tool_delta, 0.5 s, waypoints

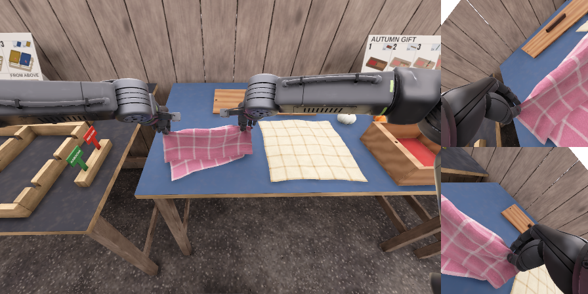R 68 362 433, -1 100 6, -4 -6 100, 0, tips 13 36 103, 17 49 105, 4 49 105, -11 43 102, -24 45 91. L -165 362 414, -1 100 5, 4 5 -100, 0, tips 13 -38 102, 17 -49 105, 3 -49 103, -11 -46 102, -23 -47 92. Base. Head 0 46. Camera 482, 0 72 69, 100 0 0

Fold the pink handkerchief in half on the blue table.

R500496464507500504499t501512495i500490496m500497499r500500500l500500500 L498489465494500504500t501491496i500508497m500501499r500500500l500500500
